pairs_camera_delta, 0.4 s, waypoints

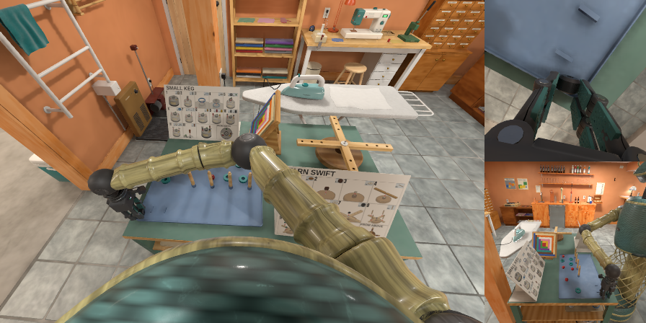R -446 214 772, 1 64 77, 20 75 -63, 30. Base. Head 3 50. Camera 1564, 0 -64 -77

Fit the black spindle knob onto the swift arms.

position x=+0 y=-47 z=-55 grip=-10 | base forward=+0 left=+0 turn_left=+0.0
